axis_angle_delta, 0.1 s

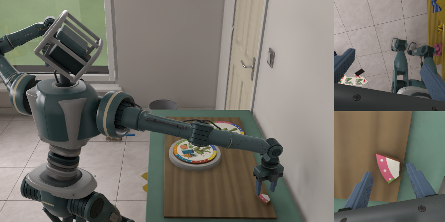R 250 -780 60, 0 -1 -100, 68 -73 0, 57. L 329 301 399, 0 -1 -100, 0 -100 1, 110. Base. Camera -977 -876 1033, 81 36 -47, 41 -91 1

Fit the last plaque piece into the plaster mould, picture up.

right position: 0.1 0.0 -1.9; rotation: -0.99 0.14 -0.08 0.1; gripper: 4.9
left position: 0.0 0.0 0.0
